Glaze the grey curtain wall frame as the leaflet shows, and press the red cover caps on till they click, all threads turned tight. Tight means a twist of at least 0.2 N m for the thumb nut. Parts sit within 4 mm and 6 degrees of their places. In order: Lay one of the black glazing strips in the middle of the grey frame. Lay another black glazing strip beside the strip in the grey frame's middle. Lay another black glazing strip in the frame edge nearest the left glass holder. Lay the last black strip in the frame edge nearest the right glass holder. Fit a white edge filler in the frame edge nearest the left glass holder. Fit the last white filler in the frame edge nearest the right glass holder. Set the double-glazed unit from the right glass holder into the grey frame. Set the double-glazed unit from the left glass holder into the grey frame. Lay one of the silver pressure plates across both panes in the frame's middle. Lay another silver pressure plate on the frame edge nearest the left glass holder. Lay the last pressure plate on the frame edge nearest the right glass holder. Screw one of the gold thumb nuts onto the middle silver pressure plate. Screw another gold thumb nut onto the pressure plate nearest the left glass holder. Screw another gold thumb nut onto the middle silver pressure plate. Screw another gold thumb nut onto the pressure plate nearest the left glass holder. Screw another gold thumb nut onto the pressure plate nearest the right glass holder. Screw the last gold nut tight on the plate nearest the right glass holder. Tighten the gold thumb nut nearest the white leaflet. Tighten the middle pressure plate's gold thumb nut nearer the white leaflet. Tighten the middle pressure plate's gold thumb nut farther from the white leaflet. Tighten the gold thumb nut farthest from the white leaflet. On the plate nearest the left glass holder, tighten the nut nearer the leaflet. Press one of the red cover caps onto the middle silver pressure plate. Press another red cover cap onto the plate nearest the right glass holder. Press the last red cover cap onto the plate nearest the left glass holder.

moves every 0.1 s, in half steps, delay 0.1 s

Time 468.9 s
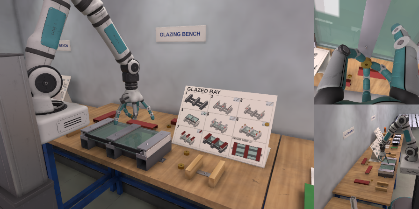C517 R468596503500600500470500595020t500482632i589471645m510514632r489514632l410471645e420453464

R494504481500500500500
R500500496
hold
hold
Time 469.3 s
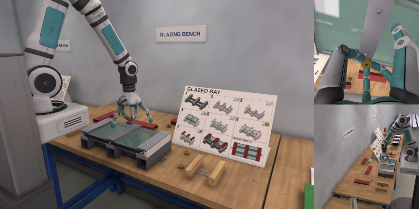C517 R466598499500600500470500595020t500482632i589471645m510514632r489514632l410471645e419452462

R501502498
R501506498
R501508498
R501508498
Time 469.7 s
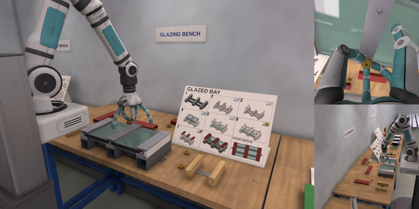C517 R467599499500600500470500595020t500482632i589471645m510514632r489514632l410471645e420453462

R501508498
R501508498
R499508497
R499510497
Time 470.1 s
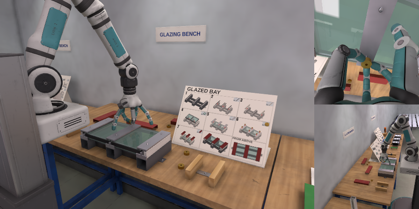C517 R467601499500600500470500595020t500482632i589471645m510514632r489514632l410471645e422453464

R499510497
R501508498
R501508498
R498508499
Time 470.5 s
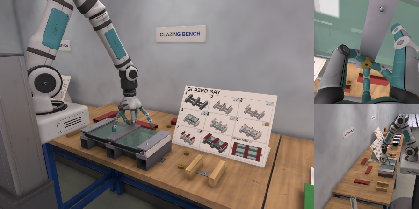C517 R467603499500600500470500595020t500482632i589471645m510514632r489514632l410471645e423454465

R498510499
R499510497
R501506498
R499498497
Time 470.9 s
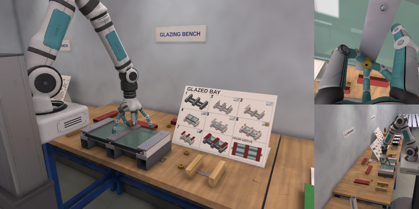C517 R467605499500600500470500595019t500482632i589471645m510514632r489515632l410471645e425455466

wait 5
R501500498t500505497r503496498
R503500499t500502499m499498499r501498499
R502500501t500499500m500500501r499500500
R503500504m500501500
R504500506t500499500m500501500r499501500
R503500508
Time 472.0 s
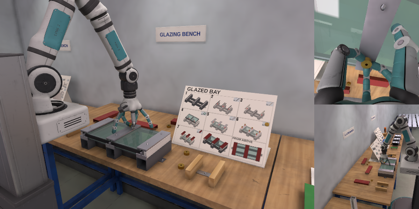C517 R467605499500600500470500595022t500480632i589471645m511515633r489515632l410471645e425455466

R497500510t500498499i502499499m502503499r499503500l498500499
R487500514t500497499m503504500r498504500
R462500524
R441500533t500501498
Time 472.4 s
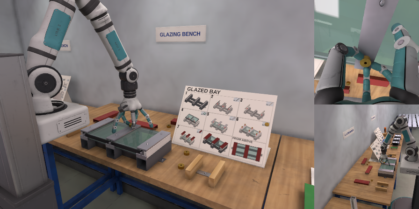C517 R466605501500600500470500595029t500474634i590471644m512517632r488517632l409471644e425455467

R457500550t500506496r499501500
R494500557t500506497
R544500537501500503500t500502500i509497495l491497495
R581498508i510497495
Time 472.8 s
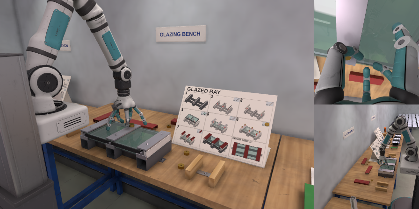C517 R458605510500600499470501596032t500475631i591470644m514519633r486519632l409471644e422456471

R588500470t500495504i509497495l491497495
R547508432t500493505
R492500443i505498496l494498496
R453496473i508497494l492497494
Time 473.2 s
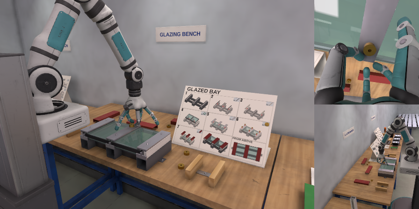C517 R472605505499600500471500596031t500476632i601467639m514519633r486519632l399468639e428458470

R432498502i509497493m500501500r500501500l491497493
R429500523t500502499i507498494l493497494
R454502549t500508497
R495500560t500507496
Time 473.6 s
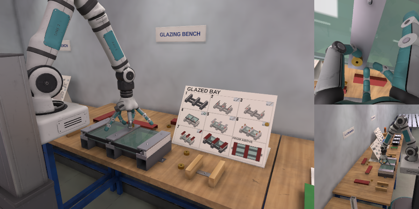C517 R460605503500600500470500595035t500471635i609464632m514520633r486520632l391465632e422455468

R544500537t500502499i502499499l498500499
R580500506l499500499
R583500467t500493504
R547506432t500491505
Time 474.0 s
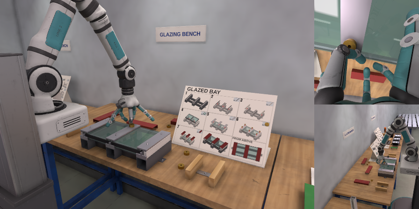C517 R465604512501600500471501596028t500483628i612463630m514520633r486520632l388464630e425457472

R494500444t500496502
R453496473t500499500l499500499
R432498502t500501500i501500499
R430500524
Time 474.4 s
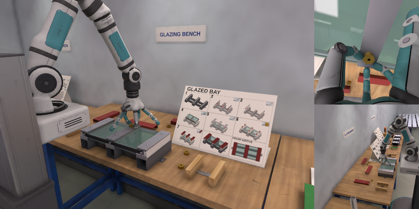C517 R468605502500600501470499595034t500473634i612463630m514520633r486520632l388464630e426456468

R457502548t500508497
R496500558t500507497
R544500537t500502499
R579498508
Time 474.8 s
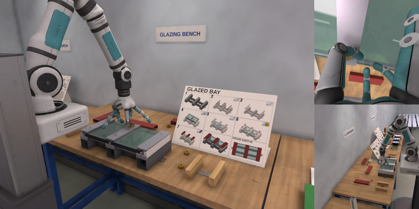C517 R458605510500600500470500596032t500476632i613463629m514520633r486520632l387464629e422456471

R584500470t500493504
R549506433t500491505
R494500444t500496502
R453496473t500499500
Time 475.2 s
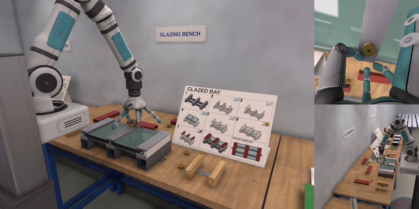C517 R472606505499600500471500596032t500476632i613463629m514520633r486520632l387464629e429458470

R432498502t500501500
R430500524
R456502550t500508497
R496502558t500507497
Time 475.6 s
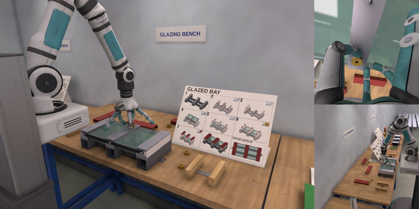C517 R460605503500600500470500595036t500471634i613463629m514520633r486520632l387464629e423455468

R544500537t500502499
R579498508
R585500468t500493504
R549506433t500491505
